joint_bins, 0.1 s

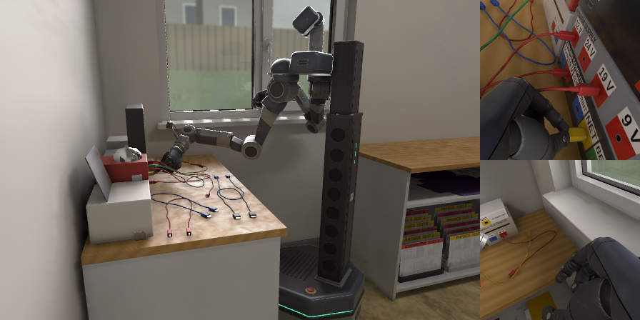R joints 63 48 -51 132 78 -86 57, 368 -96 1045, -10 73 -67, 99 13 0, 19, tips 15 23 125, 15 70 126, 6 43 74, -10 40 66, -21 39 60. L joints -1 33 28 66 -69 -80 144, 508 522 807, 48 61 -62, 83 -55 10, 0, tips 13 -43 123, 16 -55 126, 6 -44 65, -10 -41 57, -22 -41 52. Torso joints 522. Base. Camera -533 1446 1175, 54 -81 -23, -83 -55 0

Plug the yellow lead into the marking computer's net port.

129 128 128 129 129 128 128 50 128 128 128 128 128 128 128 128 128 128 128 128 128 128 128 126 125 128 133 128 125 125 0 127 135 131 127 121 133 128 128 130 128 129 129 128 128 129 128 128 128 128
